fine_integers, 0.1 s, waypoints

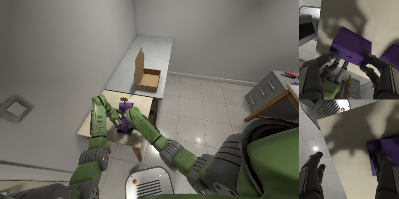R 438 10 17, -2 -2 -100, 58 81 -3, 126, tips 18 -74 147, 18 74 147, -18 75 146, -18 -74 147. L 504 116 84, -11 -33 -94, 99 6 -13, 59, tips 18 41 146, 18 -34 143, -18 -41 147, -18 36 145. Base. Camera 101 -15 850, 59 -12 -80, -20 -98 0
43753,1001,1715,-9523,-29786,464,12610,1842,-7404,14658,1842,7400,14679,-1842,7481,14638,-1842,-7370,14671,50413,11563,8439,20006,21745,-4824,5864,1846,4099,14605,1842,-3365,14320,-1842,-4075,14651,-1842,3650,14548,0,0,0

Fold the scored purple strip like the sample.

44046,742,1510,-8794,-28948,306,12610,1842,-7381,14668,1842,7554,14597,-1842,7276,14651,-1842,-7362,14675,49912,11439,6975,20030,21670,-4926,6585,1827,4118,14611,1842,-4051,14673,-1842,-4049,14655,-1842,3995,14624,-3,-32,0
